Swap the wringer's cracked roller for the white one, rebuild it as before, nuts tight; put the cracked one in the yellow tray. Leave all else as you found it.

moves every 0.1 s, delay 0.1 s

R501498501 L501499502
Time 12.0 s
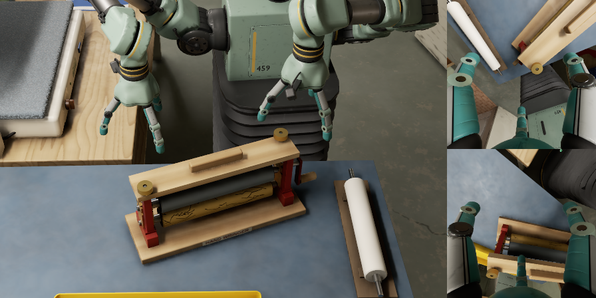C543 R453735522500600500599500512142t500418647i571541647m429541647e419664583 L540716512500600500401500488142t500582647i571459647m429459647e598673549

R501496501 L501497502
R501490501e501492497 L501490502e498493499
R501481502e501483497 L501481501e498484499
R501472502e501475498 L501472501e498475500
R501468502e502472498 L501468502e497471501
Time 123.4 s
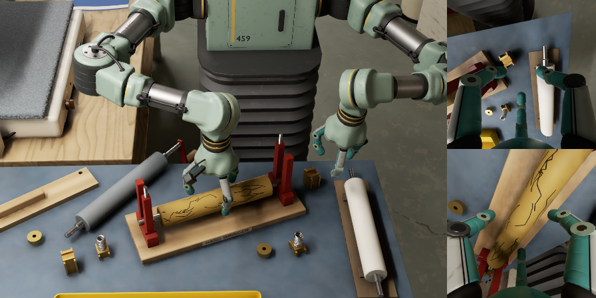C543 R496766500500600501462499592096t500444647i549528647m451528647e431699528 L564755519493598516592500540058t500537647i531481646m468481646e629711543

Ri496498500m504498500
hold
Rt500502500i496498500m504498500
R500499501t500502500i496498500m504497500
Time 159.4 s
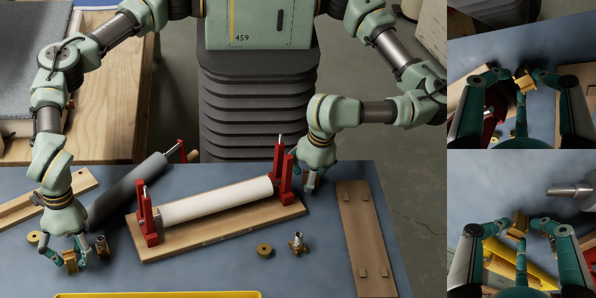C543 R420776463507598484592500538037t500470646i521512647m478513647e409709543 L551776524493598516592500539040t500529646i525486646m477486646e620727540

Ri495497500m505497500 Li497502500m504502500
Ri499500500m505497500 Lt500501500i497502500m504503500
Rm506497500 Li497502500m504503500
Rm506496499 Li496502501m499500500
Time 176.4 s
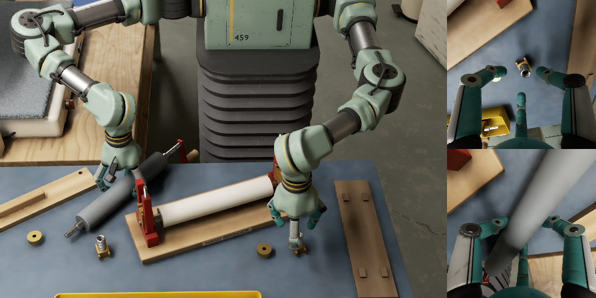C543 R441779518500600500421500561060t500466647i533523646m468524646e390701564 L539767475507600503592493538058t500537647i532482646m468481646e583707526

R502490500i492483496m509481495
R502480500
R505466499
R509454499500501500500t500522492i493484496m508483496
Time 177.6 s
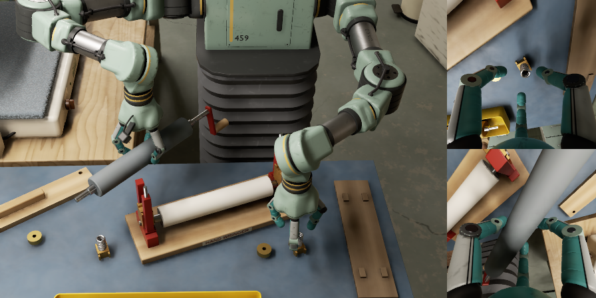C543 R457742513499600500430499572055t500465647i528521645m472523646e400683555 L539767475507600503592493538058t500537647i532482646m468481646e583707526

R544450489500511499500i493487497m510483495e538470477
R548454487499513500500e543473475
R551458486499513500500e547475475
R552462486499514500500i494486497m509482495e549478476
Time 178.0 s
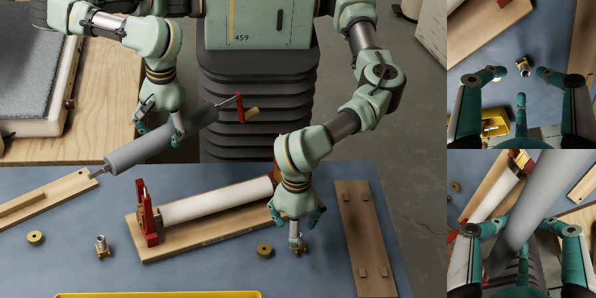C543 R470726509500600500440500580055t500464647i528521645m471522646e412672547 L539767475507600503592493538058t500537647i532482646m468481646e583707526

R552473487500513500500e549484477
R549488488500513500500e546494477
R541510490500511500500e535508478
R531527492499508499500e524519480
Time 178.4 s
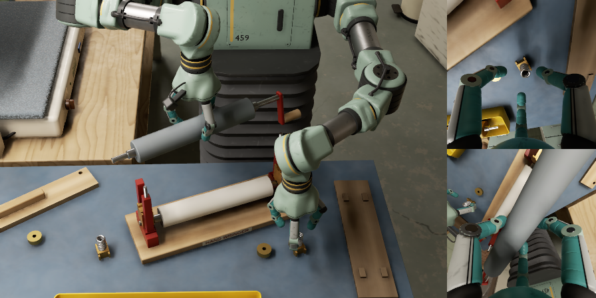C543 R488717504500600501454499589055t500464648i528521645m471521646e428666540 L539767475507600503592493538058t500537647i532482646m468481646e583707526

R521531495499506499500e515522484
R514525497i496486497m509483495e510519488
R508513500499502500500e507511493
Re505505496
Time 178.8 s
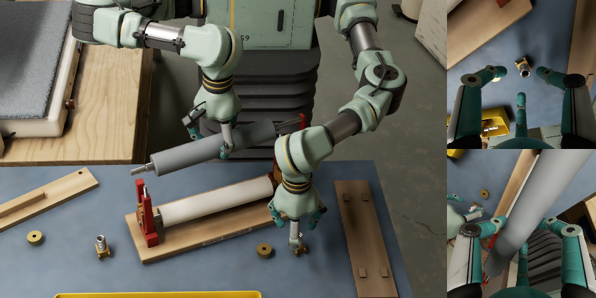C543 R497727501500600501462499592055t500464648i528521646m471521646e435672534 L539767475507600503592493538058t500537647i532482646m468481646e583707526

R502498502
Ri496487497m508482495
hold
R500497502
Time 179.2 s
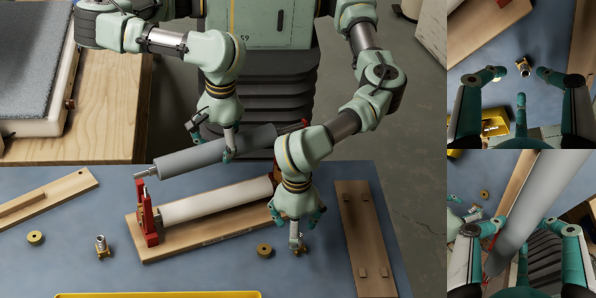C543 R498729501500600500462500593055t500463648i528520646m471521646e435674533 L539767475507600503592493538058t500537647i532482646m468481646e583707526

R500505504499501501500
R499514506498502502500i498487497m507482495
R499524506
R500529504499502501500
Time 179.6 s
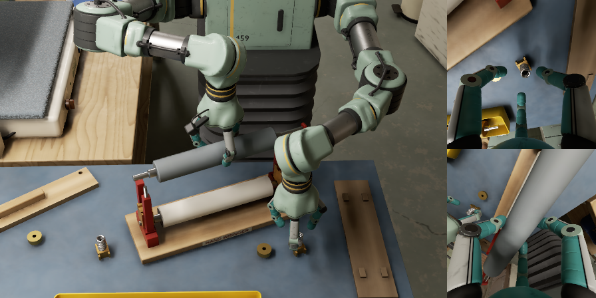C543 R497733501499600499463500593055t500463648i528520646m471521646e435675533 L539767475507600503592493538058t500537647i532482646m468481646e583707526

R501531502
R501531502
R501532502
R501532502t500523492i499486498m506482495
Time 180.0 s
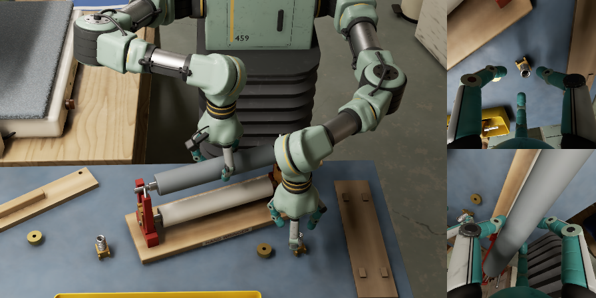C543 R497745502498600499465500594055t500463648i528520645m471520646e434682531 L539767475507600503592493538058t500537647i532482646m468481646e583707526

R501527502
R501520502
R501513502
R501509502
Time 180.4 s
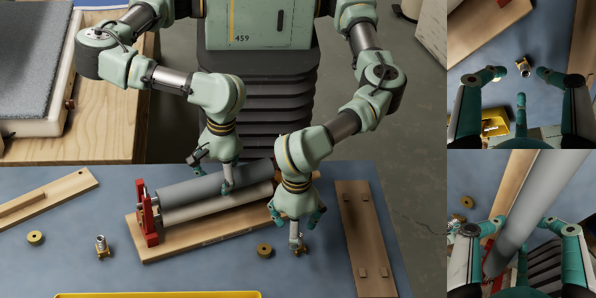C543 R497755502498600499465500594056t500463648i529519646m471520646e434689530 L539767475507600503592493538058t500537647i532482646m468481646e583707526

R500504502
hold
hold
Ri500486497
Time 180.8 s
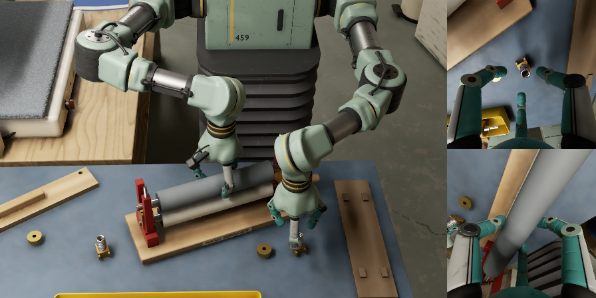C543 R497757502498600498465501593055t500462648i529519645m471520645e434691529 L539766475507600503592493538058t500537647i532482646m468481646e583707526

hold
R500496501500500500500
hold
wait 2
R500496502
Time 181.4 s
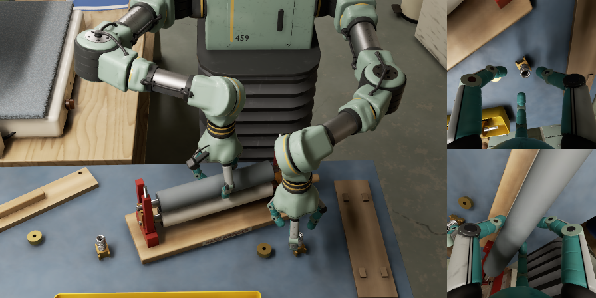C543 R497757502498600499465500594055t500462648i529519645m471520645e434691529 L539767475507600503592493538058t500537647i532482646m468481646e583707526

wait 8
R500499502t500514496i498495499m504493498
Rt500501500i500499500m500499500
Rt500499500i501501500m499501500
R501497501t500497500i503501500m497501500
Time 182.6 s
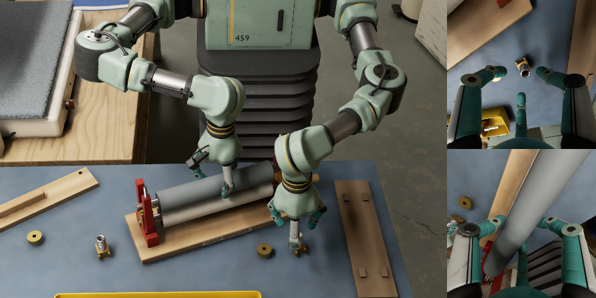C543 R497757502498600499465500594057t500461648i529519645m471521645e433691529 L539767475507600503592493538058t500537647i532482646m468481646e583707526

Rt500497500i504501500m496501500
Rt500493499i508503500m492502500
Rt500493499i510504501m489503501
Rt500495499i508503501
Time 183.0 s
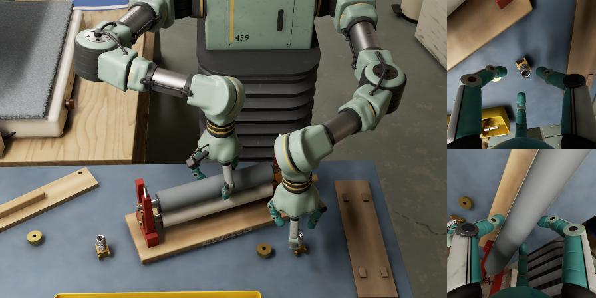C543 R497757502498600499465501593065t500457648i533521645m467523646e434690529 L539767475507600503592493538058t500537647i532482646m468481646e583707526

Rm495501501
Rt500501500m499499501
R500495502t500501500m500499500
R501488501
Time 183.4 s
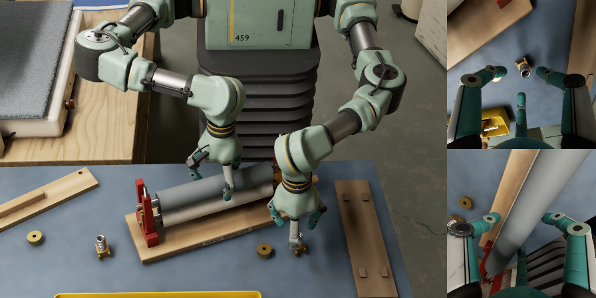C543 R497757502498600499465501593078t500453647i540524646m459524647e434691529 L539767475507600503592493538058t500537647i532482646m468481646e583707526

R499475500500501500500t500505500i496497501m506496500
R495461498500504500500m509495500
R484454494500512500500t500505500i496497500m504497500
R468457487499524500500t500505500i496497500m505497500
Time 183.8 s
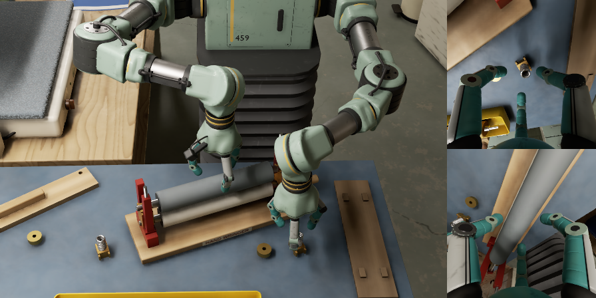C543 R496748501498600499467501594069t500457647i537522647m465521647e433686530 L539767475507600503592493538058t500537647i532482646m468481646e583707526

R454465481498533500500t500505500i495497500
R446471477498538500500t500504499i495497499m506497499
R444473476498540499500t500503500i498499500m501499500
R444475475498541499500i499500500
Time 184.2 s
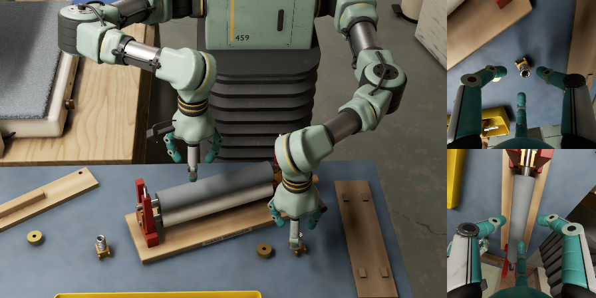C543 R481736494498600498504502600058t500462646i532519646m469518646e426680536 L539767475507600503592493538058t500537647i532482646m468481646e583707526

R443479475498541500500
R443486475498542501500
R442493475498543501500
R443501475498543501500
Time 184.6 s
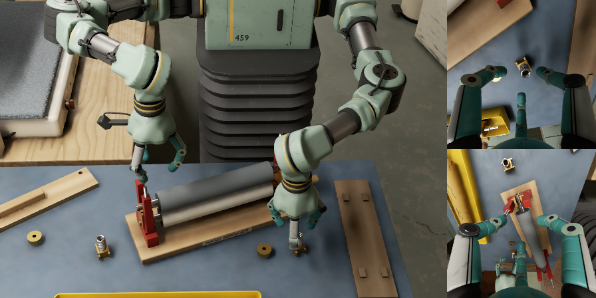C543 R461730485498600497552504586058t500463647i532519647m468518647e418678541 L539767475507600503592493538058t500537647i532482646m468481646e583707526

R448514477499539501500
R460533483499529502500
R472549488499521502500
R480559492499515501500
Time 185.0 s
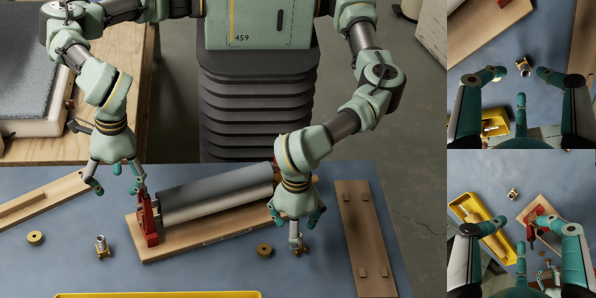C543 R444737477495600497583505556058t500463647i532519647m468518647e415681542 L539767475507600503592493538058t500537647i532482646m468481646e583707526

R484560493499512501500
R486558495499510501500
R488550496499509501500
R491539497499507500500
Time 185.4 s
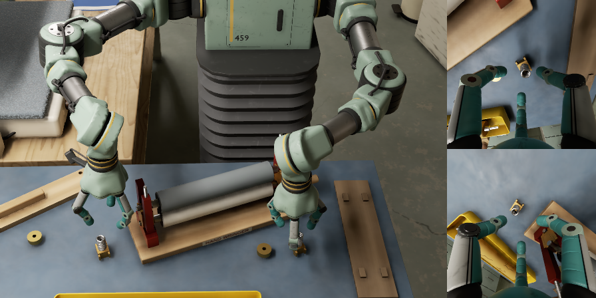C543 R438757474494600498590507543058t500463647i532519647m468518647e413694541 L539767475507600503592493538058t500537647i532482646m468481646e583707526

R494525498499505500500
R498513500
hold
hold
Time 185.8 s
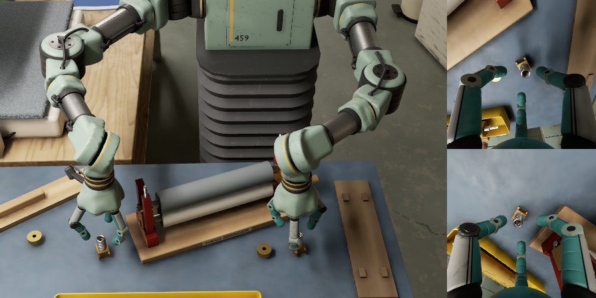C543 R436767473494600497592507538058t500463647i532519647m468518647e412701540 L539767475507600503592493538058t500537647i532482646m468481646e583707526

R501498502
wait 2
R501507501 L501507502
R502515501500501500500 L501516502
R502525502 L501526502
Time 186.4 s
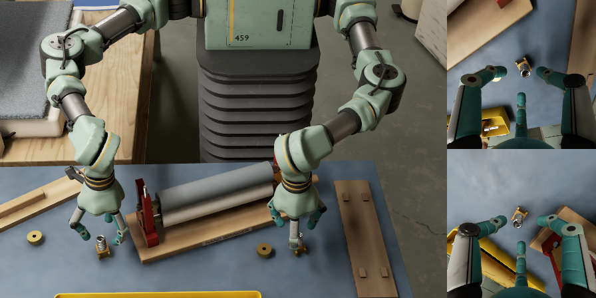C543 R436767473494600497592507538058t500463647i532519647m468518647e412701540 L539767475507600503592493538058t500537647i532482646m468481646e583707526

R502528501 L501530501
R502528502 L501529501
R502523501 L501524502
R501513502 L501514502499500501500
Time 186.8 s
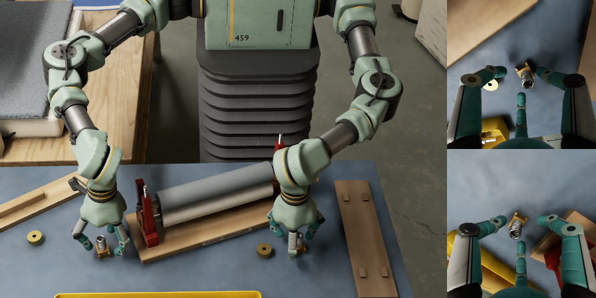C543 R436777473494600498593507537058t500463647i532519647m468518647e413707540 L539777475507600503592493538058t500537647i532482646m468481646e582714526

R501505502
hold
Rt500505500i496498500m504498500 Lt500496500i496502500m503502500
Rt500506500i496497500m505498500 Lt500495500m504502500
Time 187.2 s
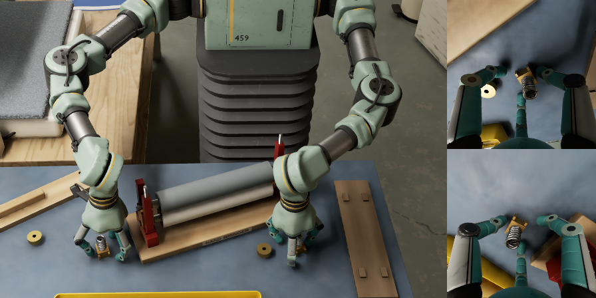C543 R436781473494600497593507537058t500463647i532519647m468518647e413709540 L539781475506600502592493538058t500537647i532482646m468481646e583716526

Rt500506500i496497500m505498500 Lt500495500i496502500m504502500
Rt500506500i496497500m505497500 Lt500495500i496502500m504502500
Rt500501500i496498500m505497500 Lt500495500i496502500m504502500
Ri496498500m505497500 Lt500499500i496502500m504502500
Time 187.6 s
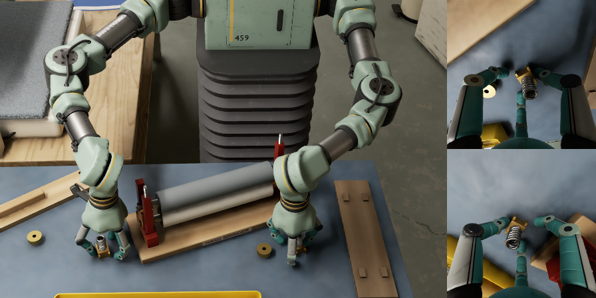C543 R436781473494600497593507537046t500470647i528516647m473516647e413709540 L539781475506600502592493538048t500531647i528484646m472483646e583716526

Ri496498500m505497500 Lt500501500i496502500m504502500
Ri496498500m505497500 Li496502500m504503500
Ri496498500m505497500 Li496502500
Ri496497500m505497500 Li496502500m504503500
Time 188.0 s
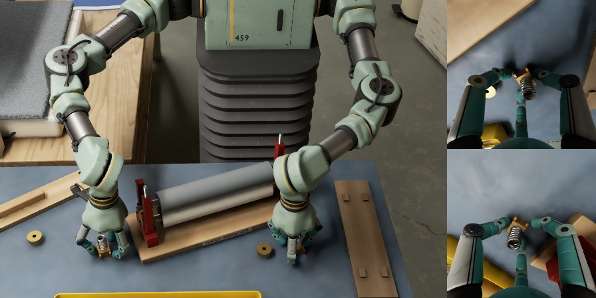C543 R436781473494600497593507537039t500470647i523514647m479512647e413709540 L539781475506600502592494538041t500530647i523487646m476486646e583716526

Ri496497500m505497500 Li496502500m504502500
Ri496497500m505497500 Li496502500m504502500
Ri495498500m503498500 Li496503500m504502500
Ri495498500m500500499 Li496503500m504502500
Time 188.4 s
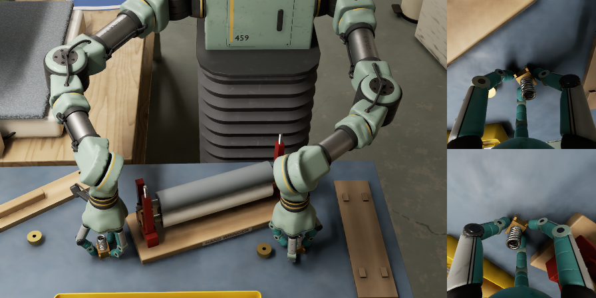C543 R436781473494600497593507537031t500469647i519511647m484510647e413709540 L539781475506600502592494538035t500531647i519489647m481488646e583716526

Ri495497500 Li496503500m504503500
Ri495497500 Li496503500m504503500
Ri495496499m499500500 Li499500500m504503500
Ri495496499 Lm504503500
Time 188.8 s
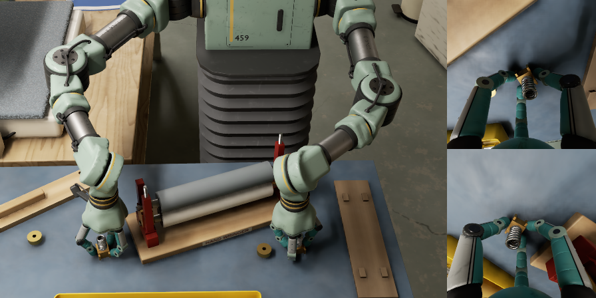C543 R436781473494600497593507537028t500469647i514509647m484509646e413709540 L539781475506600502592494538029t500531647i515491647m485491647e583716526

Ri495496499 Lm505503500
Rt500505499i497497498m503498499 Li501500500m505503500
Rt500509497i493495495m507496496 Lm503502500
Rt500510497m508495496 Lt500495499i495503498m504504497
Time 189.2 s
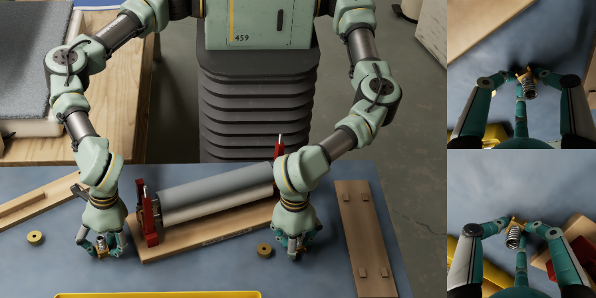C543 R436781473494600498593507537026t500469647i511507647m484509646e413709540 L539781475506600502592494538026t500532647i515491647m488492648e583716526

Ri494494496m506496497 Lt500492498i491506496m507506495
R501498501i495494497 Lm507506495
Lt500491497
Li495504497m506506496
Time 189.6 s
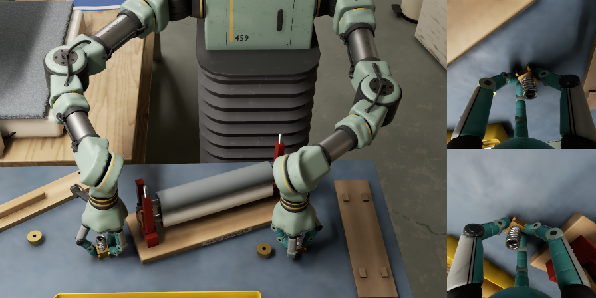C543 R436781473494600498593507537020t500470647i507508645m490508644e413709540 L539781475506600502592493538020t500531647i510493645m492493646e583716526

hold
Lt500492498m504506497
Ri497493497m501496499
hold
Li498504498
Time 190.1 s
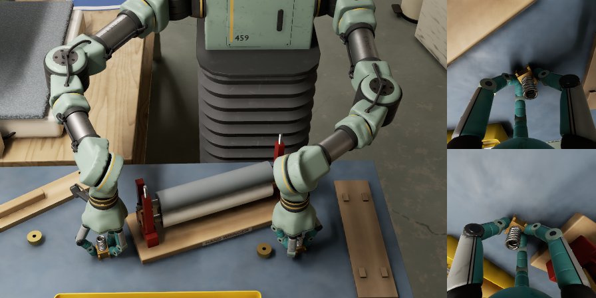C543 R436781473494600498593507537019t500470647i507508645m490508644e413709540 L539781475506600502592493538018t500530647i508493644m494493645e583716526

hold
Ri498492498
R501497502
hold
hold
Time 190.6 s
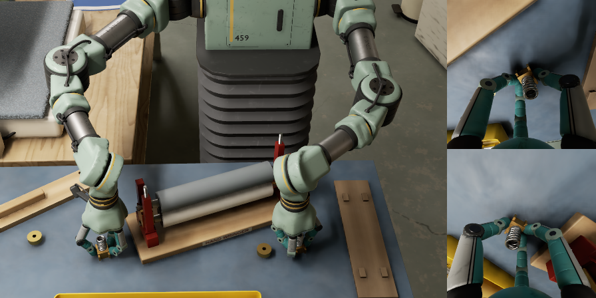C543 R436781473494600497593507537019t500470647i507507645m489507644e413709540 L539781475506600502592493538018t500530647i508493644m494493645e583716526

hold
R502487502 L501488502
R503475502 L500476503
R506458504 L500460506
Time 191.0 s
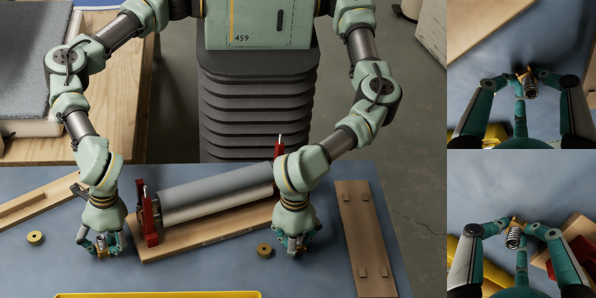C543 R436779473494600498593507537019t500470647i507507646m490507644e413708540 L539779475506600503592493538018t500530647i508493644m494493645e583716526

R510447506 L499449511i499505499m503507497
R515437508i498492497m500496499 L498441518500499499500
R519434509 L497438524
R520433510501499500500 L496439530501499499500
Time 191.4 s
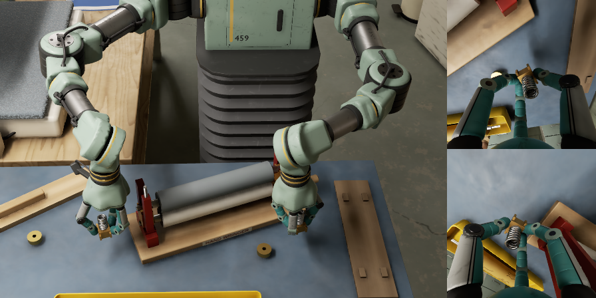C543 R439761475494600497593507537019t500470647i507507645m489507644e412699540 L538762478506600502592493538018t500531647i509494645m494493645e586707526

R521433511 L495441534501499499500
R523434512 L494443537
R527437514 L493444539501499499500
R535450517501499501500 L493447542501499499500
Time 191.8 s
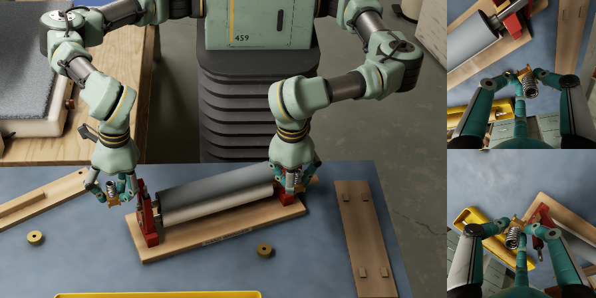C543 R446739478494600498592507538019t500470647i507507645m489507644e414686541 L536743490507600503592492539018t500531647i509494645m494493645e589693527

R540466519 L492453546502499498500t500491497i498504498m502507498
R535491517 L492467549
R525509512 L492485549502499498500
R512522507i499492497m499497500 L493504539e500513497
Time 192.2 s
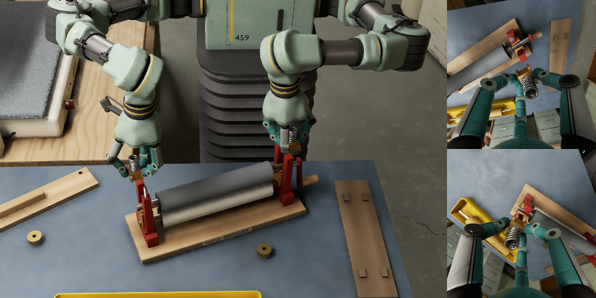C543 R458729484493600498592507539019t500470647i507507645m489507644e419678540 L533728505509599504591490540018t500531647i509494645m494494645e591683529

R505524503 L496518525e500523495
R501517501 L498525512e500525495
L500524505
L501516502
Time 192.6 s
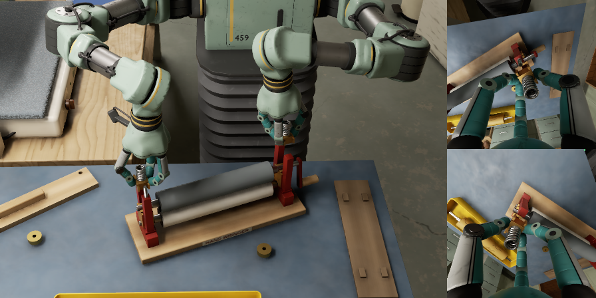C543 R460737484493600499592507539019t500470647i507507645m489507645e418683539 L531734513510599505591489541018t500531647i509494645m494494645e591688528

hold
hold
hold
R501498502
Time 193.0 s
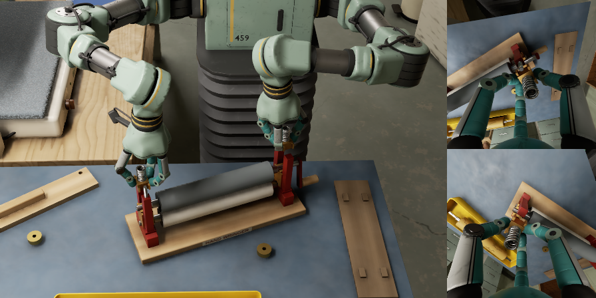C543 R460737484493600499592507539019t500470647i507507645m489507645e418683539 L531737513510599505591489540018t500531647i509494645m494494645e592691528

L501499501
R501500502498499500500i500492498m500496499 L501501501500500501500
R501502502497499500500 L501502501
R501504502496499500500 L501504501499500501500i499504499m501508497
R501504502 L501504501
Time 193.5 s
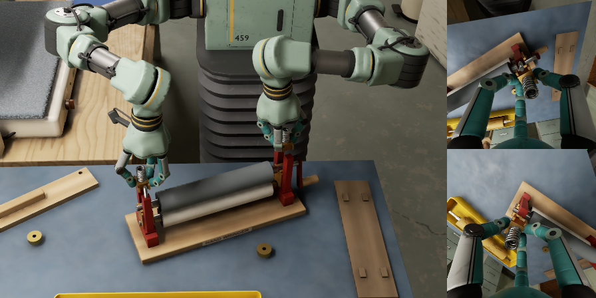C543 R460738484493600497592508539019t500470647i507507645m489507644e417684539 L531738513510599505591489540018t500531647i509494645m494494645e592692528

R501505502 L501504501
R501504502 L501504501
R501504502 L502505502
R501504501 L502505502
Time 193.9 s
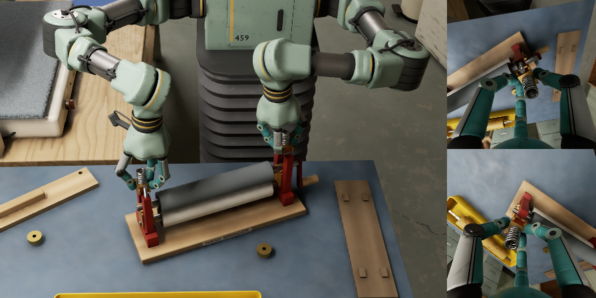C543 R460740485493600495592508539019t500470647i507507645m489507644e416685540 L531740513509599504591490541018t500531647i509494645m493494645e592693527

R501504501 L501505502
R501504502 L501504501
R501502502
hold
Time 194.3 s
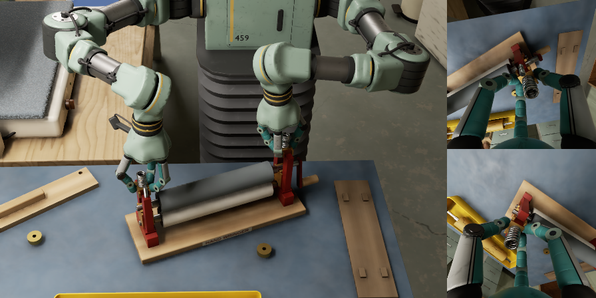C543 R460742485493600495592508539019t500470647i507507645m489507644e416686540 L531742513509599504591490540018t500531647i509494645m493494645e593695527

L501499502
hold
hold
R502508501 L501508501500501501500
R502517501 L501517501
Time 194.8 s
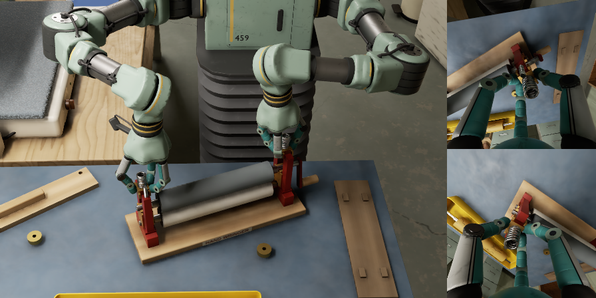C543 R460742485493600495592508539019t500470647i507507645m489507644e416687540 L531743513509599504591490540018t500531647i509494645m493494645e593695527

R502524501 L501524501
R502522501 L501522501
R501517502 L501517501
R501512502499500500500 L501512502i500504499m501507498
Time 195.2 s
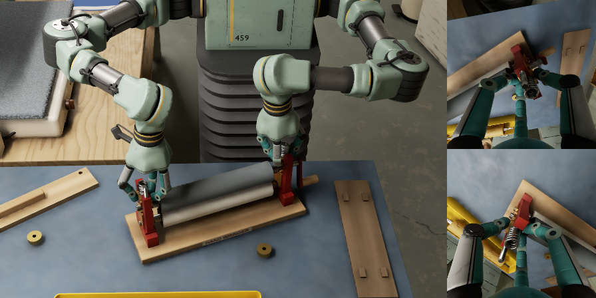C543 R460749484493600495592508539019t500470647i507507645m489507644e416691539 L531750513509600504591490540018t500531647i509494645m493494645e593701527

R501506502 L501507502
hold
Rt500510497i500494499
hold
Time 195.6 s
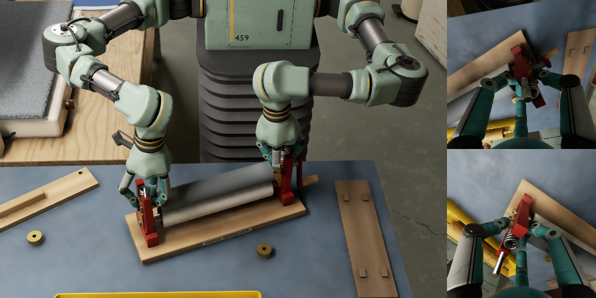C543 R460753485493600494592508539019t500470647i507506645m489507644e415693539 L531753513508600504591491540018t500531647i509494645m493494645e593703527

hold
L501499501500500500500
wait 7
Rt500507498i500496500m500497500 Lt500493498i500503500m500504499
Rt500502500i500499500m500499500 Lt500498500i500501500m500501500
Rt500499500i501501500m499501500 Lt500501500i501500500m499500500
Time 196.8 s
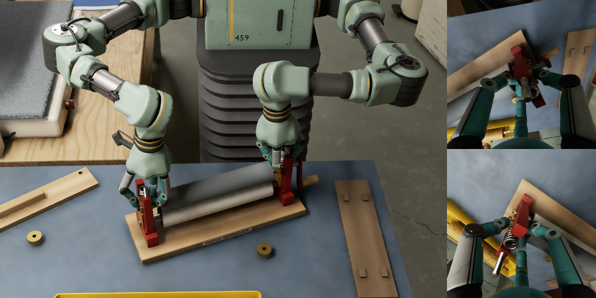C543 R460753485493600494592508539020t500469647i507506645m489507645e415693539 L531753513508600504591491540018t500531647i509494645m493494645e593703527

R501500501t500498500i502501500m498501500 Lt500502500i502499500m498499500
Rt500497499i504502500m496502500 Lt500503499i504498500m496498500
Rt500496499i506503501m494503500 Lt500504499i506497500m494497500
Rt500491499i523512502m485508501 Lt500509499i518490501m481490501
